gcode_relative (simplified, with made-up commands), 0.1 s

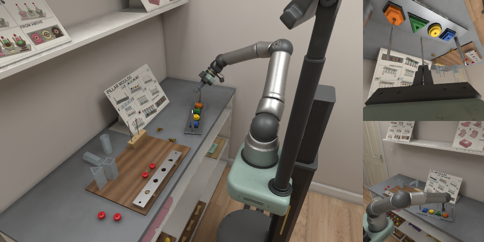R 481 -314 998, 51 52 -69, -70 72 2, 3. Camera -29 874 1671, 38 -73 -57, -90 -43 -5

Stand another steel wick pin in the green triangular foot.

G91 G1 X-3.2 Y-5.9 Z-3.4 A0.5 B-1.1 C0.0 S0.0
